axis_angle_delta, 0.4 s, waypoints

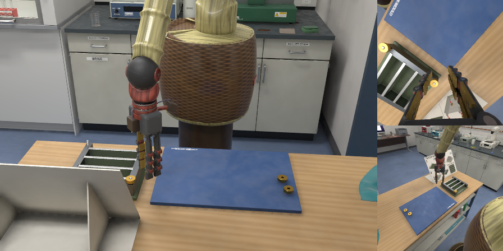R 10 -666 102, 0 0 -100, 80 -60 0, 46. Base. Camera 407 -1542 749, -26 84 -48, 95 30 0

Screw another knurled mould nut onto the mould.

position: 13.9 6.4 -0.1; rotation: 0.01 0.00 1.00 24.8
base: 0.0 0.0 0.0
